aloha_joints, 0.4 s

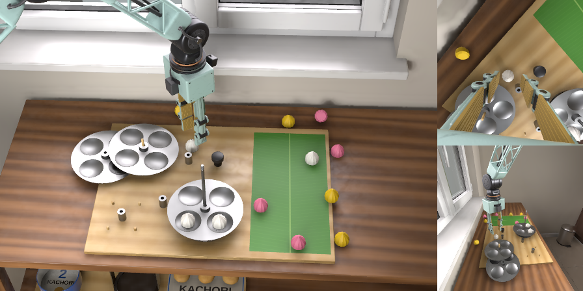R joints 46 57 84 -1 39 7, 650 -656 92, -1 -1 -100, -80 -60 1, 54. Torso joints 228. Base. Camera -662 -857 1509, 66 7 -75, 8 -100 -2
[0.810, 1.001, 1.461, -0.016, 0.676, 0.129, 0.31, 0.228, 0.000, 0.000, 0.000]

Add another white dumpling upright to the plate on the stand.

[0.807, 1.008, 1.460, -0.001, 0.673, 0.174, 0.31, 0.228, 0.000, 0.000, 0.000]
